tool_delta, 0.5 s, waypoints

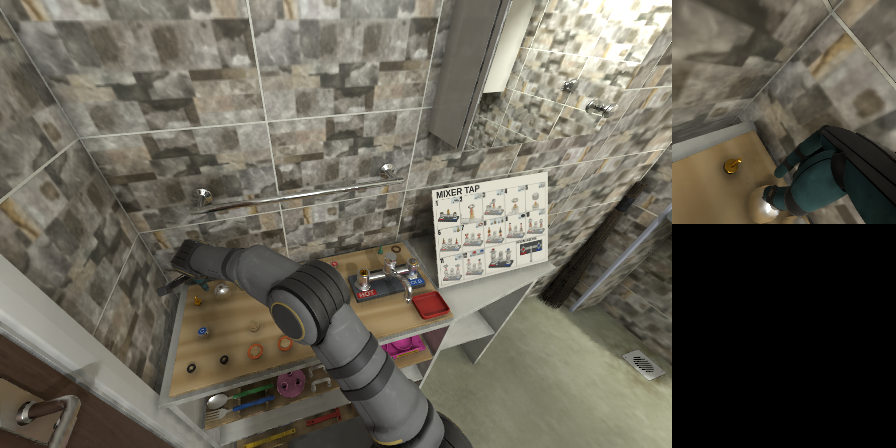R -354 579 456, 1 100 0, -53 1 84, 5, tips 13 27 104, 13 52 105, 5 37 62. Camera 668, 0 63 78, 100 0 0

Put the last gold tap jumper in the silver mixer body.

R539519511499501494499t500500500i500500500m500500500
